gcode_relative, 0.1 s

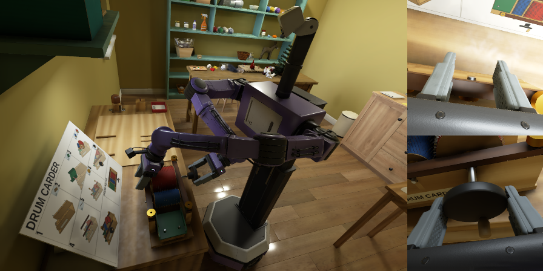R 464 38 79, 86 -15 -48, -17 -99 1, 74. L 678 0 97, 42 -7 -90, -17 -98 0, 50. Base. Camera 773 525 698, -45 -68 -58, -87 47 13

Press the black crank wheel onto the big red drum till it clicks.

T1 G91 G1 X1.4 Y-0.1 Z-0.2 A0.0 B0.0 C0.0 S62.8
